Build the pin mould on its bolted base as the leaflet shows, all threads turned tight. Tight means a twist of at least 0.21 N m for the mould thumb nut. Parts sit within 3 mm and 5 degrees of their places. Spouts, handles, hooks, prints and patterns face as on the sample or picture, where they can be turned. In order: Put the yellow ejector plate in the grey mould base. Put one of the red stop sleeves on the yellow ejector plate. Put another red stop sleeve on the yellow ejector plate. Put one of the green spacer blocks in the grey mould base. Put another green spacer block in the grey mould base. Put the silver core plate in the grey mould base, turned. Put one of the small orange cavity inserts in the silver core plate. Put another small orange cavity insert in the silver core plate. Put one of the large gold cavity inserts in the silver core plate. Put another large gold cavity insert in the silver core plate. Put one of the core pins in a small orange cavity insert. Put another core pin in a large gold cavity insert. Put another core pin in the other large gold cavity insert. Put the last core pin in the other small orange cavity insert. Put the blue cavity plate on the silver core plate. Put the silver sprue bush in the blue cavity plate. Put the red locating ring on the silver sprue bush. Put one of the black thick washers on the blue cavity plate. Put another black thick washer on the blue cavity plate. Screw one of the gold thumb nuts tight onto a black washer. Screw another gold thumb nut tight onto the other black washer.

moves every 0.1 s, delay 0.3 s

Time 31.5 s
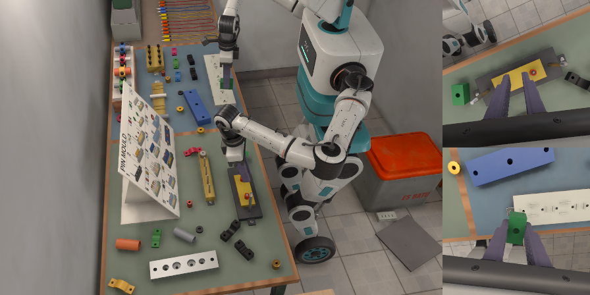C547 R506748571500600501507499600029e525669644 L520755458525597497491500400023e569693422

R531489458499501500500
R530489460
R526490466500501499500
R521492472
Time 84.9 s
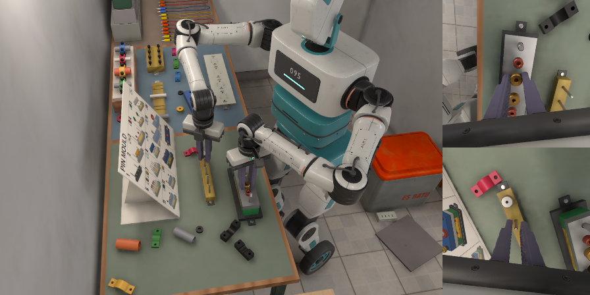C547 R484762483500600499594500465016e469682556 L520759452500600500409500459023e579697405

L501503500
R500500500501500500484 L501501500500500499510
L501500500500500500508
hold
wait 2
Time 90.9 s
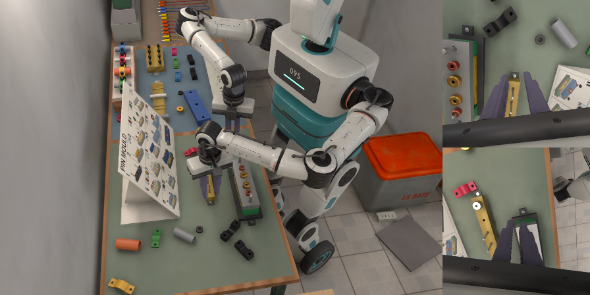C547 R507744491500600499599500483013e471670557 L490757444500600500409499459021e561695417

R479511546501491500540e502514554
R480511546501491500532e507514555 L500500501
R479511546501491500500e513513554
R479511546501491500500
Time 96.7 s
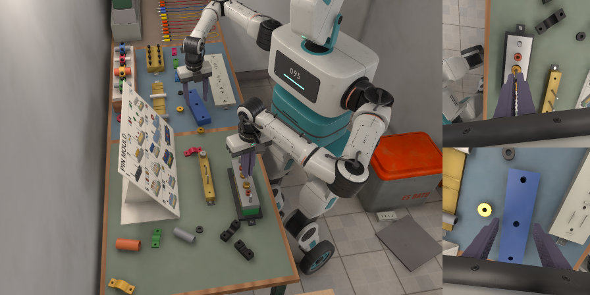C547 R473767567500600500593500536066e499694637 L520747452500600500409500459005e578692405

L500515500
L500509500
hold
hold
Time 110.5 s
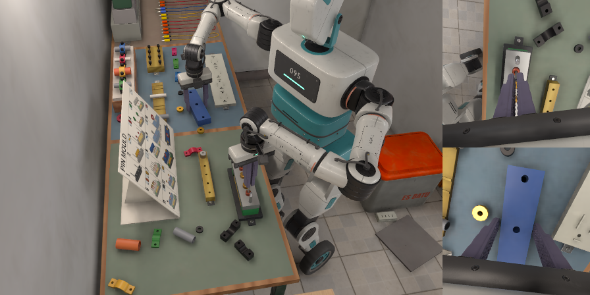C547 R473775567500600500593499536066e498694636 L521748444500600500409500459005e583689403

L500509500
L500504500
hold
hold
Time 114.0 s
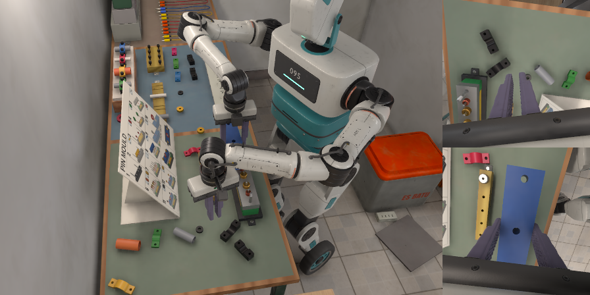C547 R512740475500600501598500518056e477669541 L494742411500600500409500459013e569686411

R510506474
R504513485
R501511494
R499506499
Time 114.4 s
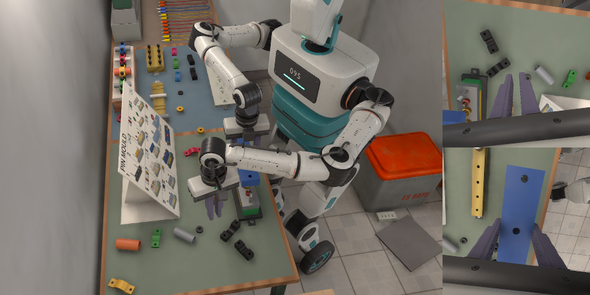C547 R518739460500600501599500516056e485669529 L494742411500600500409500459013e569686411

hold
hold
hold
hold
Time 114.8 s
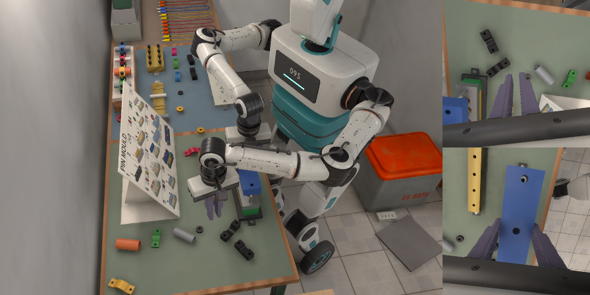C547 R519744457500600500599500516056e487672525 L494742411500600500409500459013e569686411

R500501500
R500506499
R501511500
R501514500
R500518500
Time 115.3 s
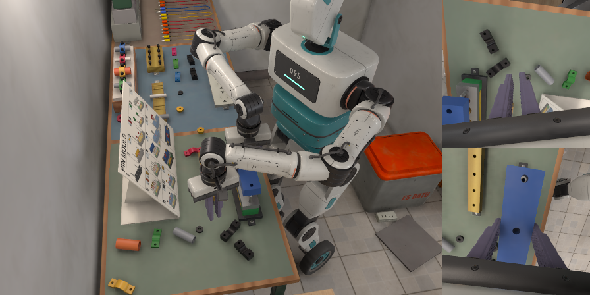C547 R519746457500600500599500516056e487672525 L494742411500600500409500459013e569686411

R500521500
R500517501
R500510501
hold
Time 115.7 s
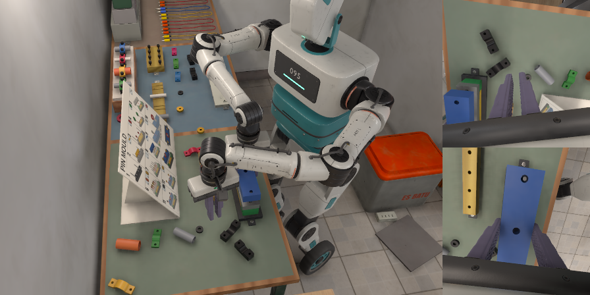C547 R519755457500600500599500516056e486677524 L494742411500600500409500459013e569686411

R500499500
hold
R500499500500500500500
R500498500
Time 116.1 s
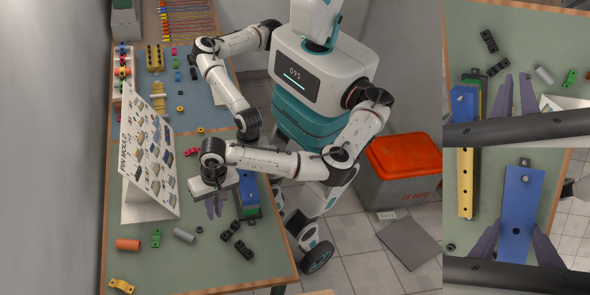C547 R519758457500600500599500516056e486679523 L494742411500600500409500459013e569686411

hold
hold
hold
R500500500500500500510
R500500500500500500507
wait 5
R500496500
R500490500 L500500501
R498481502 L500500502
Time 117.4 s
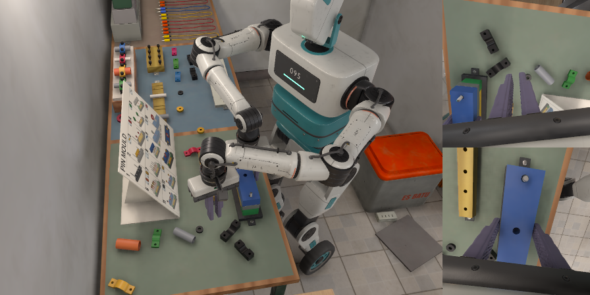C547 R519758457500600500599500516063e486679523 L494742411500600500409500459013e569686411

R496473505 L499500503
R488469512 L499501504
R479468521 L499501505
R473470528 L499502508
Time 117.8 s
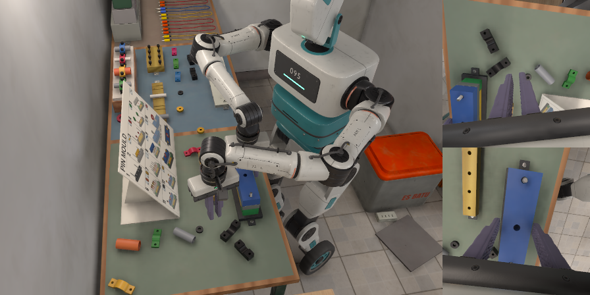C547 R518752458500600500599500516063e486676524 L494742412500600500409500458013e569686411

R470472531 L498503513
R468477533 L497505519
R467482535501501500500 L496507526
R465489537501502500500 L495508534
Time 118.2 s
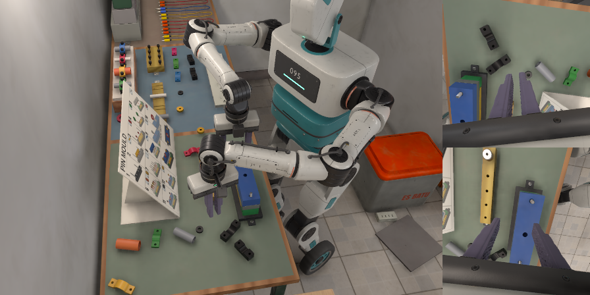C547 R509738468500600500599500516063e480670535 L494743415500600500409500459013e568686411

R465494538501503500500 L494510540
R465496539501503500500e491500544 L494511545
R465496539500503501495 L494512548500500500521e485503513
R465496539500503501500 L493512548e482503516
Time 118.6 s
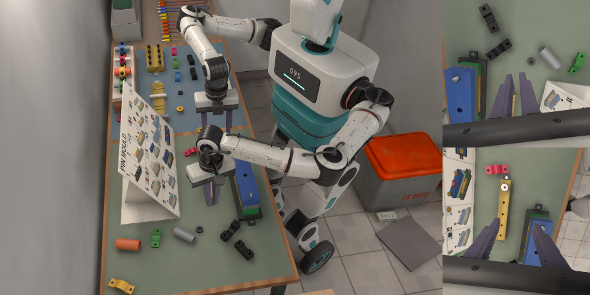C547 R492731485500600500599500514063e472668558 L491747430500600500409500459013e564689414

R464496538501503500500 L493512548e481505518
R464496538501503500500 L493512549e482506519
R465497538501504500500 L493513548e481506521
R464497538501503500500 L493513549
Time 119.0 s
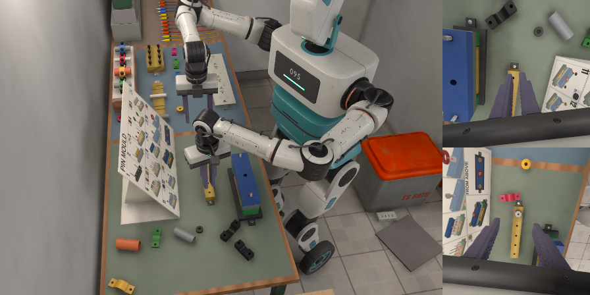C547 R478729501500600499600500510063e470669573 L489751449500600499409500459013e559690419

R463497537500503501500 L493512548
R462498536500503501500 L493512547
R461500534501503500500 L494511546
R459502532501503500500 L495510539
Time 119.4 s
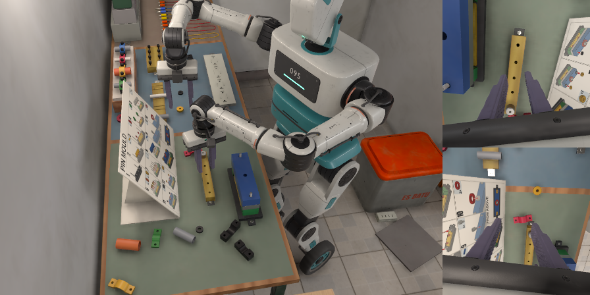C547 R459728520500600499600500504058e471673593 L485758473500600500409500459034e548694432

R458504530501503501500 L495508531
R456507527500503501500e502503507 L497505522
R454509523500503501500 L498503514
R453512519500504501500 L499502506
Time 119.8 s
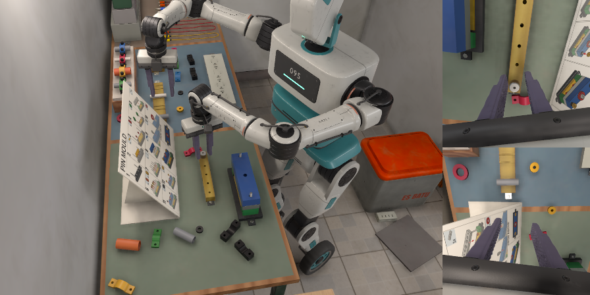C547 R444728533500600500600500500058e473676600 L483762489500600499409500459034e542696442

R453517514501503501500 L499501501
R456524511501503501500
R460531511500503501500
R465537510500502501500
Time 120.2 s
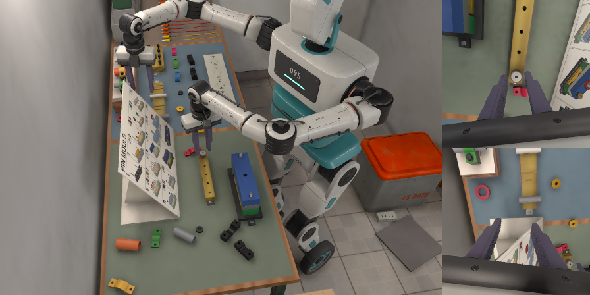C547 R423733543501600500600499495058e472678600 L482763495500600500409500459034e540697447

R469541509500502501500
R475544507
R480546506
R485542504
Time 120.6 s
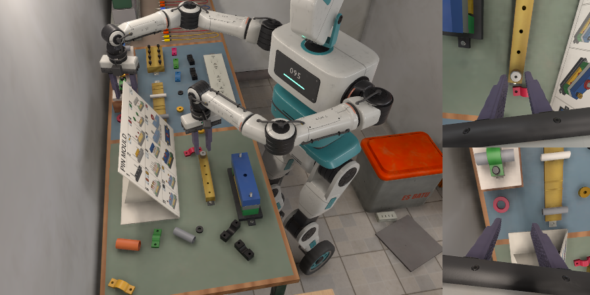C547 R405750549501600500600499491058e468684588 L482763495500600500409500459034e540697447

R490534503
R494524502
R496515501
R498507500
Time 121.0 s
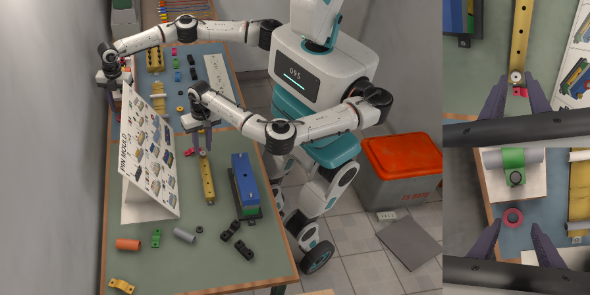C547 R399766551501600500600499490058e467691582 L482763495500600500409500459034e540697447

hold
hold
L500503501
L500507501
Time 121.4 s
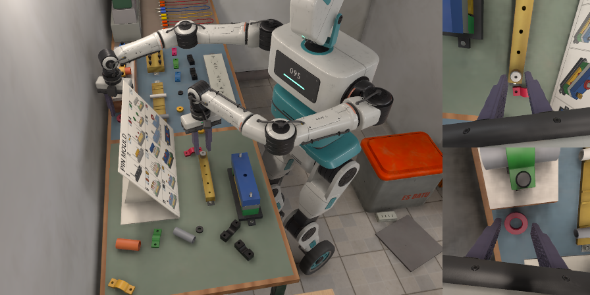C547 R397772552500600500600500490058e466695579 L482763495500600500409500459034e540697447

L500512501e500504501
L501515501e500505501
L501512501e500503500
L500507500e500503500
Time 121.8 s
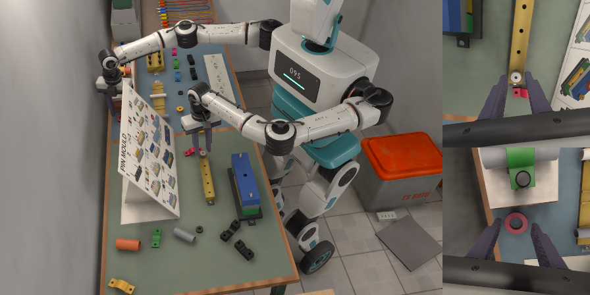C547 R397772552500600500600500490058e466695580 L482765495500600500409500459034e540698447

L500503500
L500501500
hold
L500500500500500500466
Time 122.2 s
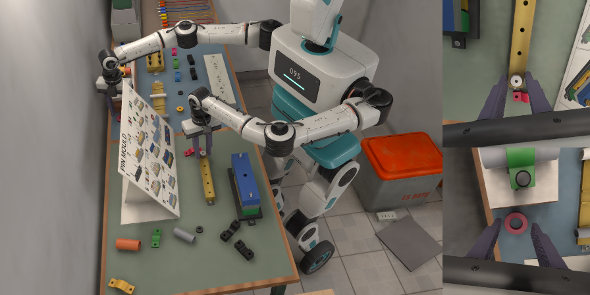C547 R397772552500600500600500490058e466695580 L482770495500600500409500459034e540699447

L500500500
hold
hold
L500499500
L500494500
